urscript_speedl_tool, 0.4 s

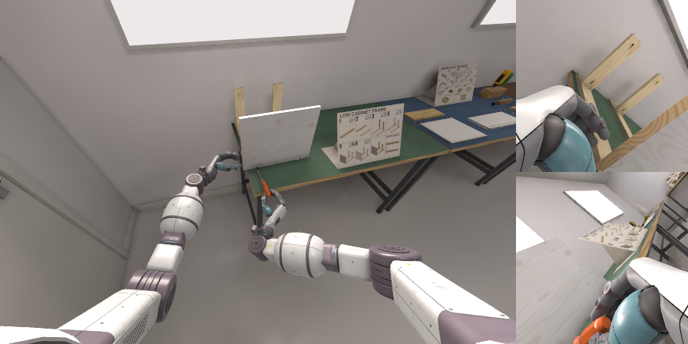R 54 721 545, -28 3 96, 94 -17 29, 13, tips 22 38 153, 34 73 155, 9 69 154. L -111 667 722, 94 17 28, 29 0 -96, 46, tips 22 -25 153, 34 -91 155, 9 -92 154. Base. Head 2 46. Camera 1536, 0 72 70, 100 0 0

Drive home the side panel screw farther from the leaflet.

speedl(in_tool([0.000, 0.000, 0.000, 0.00, 0.00, 0.00]), a=5) # right
rq_move(255) # right
set_thumb([0.000, 0.000, 0.000]) # right
set_index([0.000, 0.000, 0.000]) # right
set_middle([0.000, 0.000, 0.000]) # right
speedl(in_tool([0.000, -0.002, 0.084, 0.23, -0.12, -0.06]), a=5) # left
rq_move(171) # left
set_thumb([0.000, -0.018, -0.003]) # left
set_index([-0.003, 0.011, -0.002]) # left
set_middle([0.000, 0.008, -0.002]) # left
set_base([0.000, 0.000, 0.000])
set_head([0.00, 0.00])
